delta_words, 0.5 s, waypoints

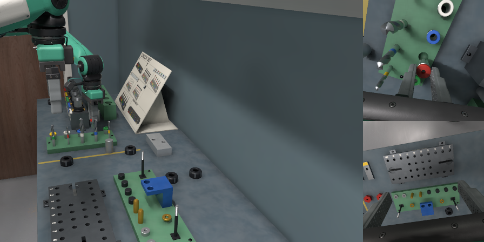R -265 234 670, 0 100 0, -40 0 92, 110. L -318 478 1163, 0 100 0, -55 0 83, 24. Base. Camera 568, 2 38 93, 100 -6 0

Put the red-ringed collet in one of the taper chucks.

R right 0 tipaway 0 L left 17 up 90 away 32 tipaway 0 close 23 B500500500
